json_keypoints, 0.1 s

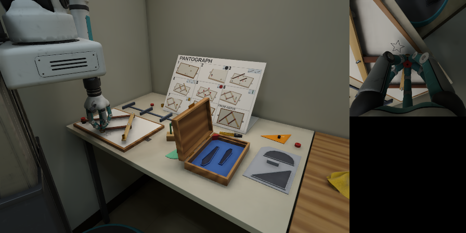R 194 279 833, 0 0 -100, -26 96 0, 17, tips 0 -17 146, 16 -5 147, 9 13 146, -10 13 147, -16 -5 146. Base. Camera 35 -615 1266, 48 76 -43, 84 -54 -2
{"arm": {"points": [193.3, 279.7, 953.0, 198.6, 261.6, 833.1, 188.9, 297.3, 833.0], "thumb": [0.0, -17.1, 146.3], "index": [15.6, -5.0, 146.5], "middle": [9.5, 13.0, 146.0], "ring": [-9.8, 13.0, 146.7], "little": [-16.2, -5.3, 146.1]}, "base": [0.0, 0.0, 0.000]}

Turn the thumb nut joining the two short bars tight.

{"arm": {"points": [193.4, 279.1, 952.3, 191.3, 268.3, 832.3, 195.6, 289.8, 832.3], "thumb": [0.0, -10.6, 143.0], "index": [5.9, -2.1, 141.6], "middle": [4.7, 6.8, 142.0], "ring": [-4.3, 5.1, 141.7], "little": [-8.4, -3.7, 142.1]}}
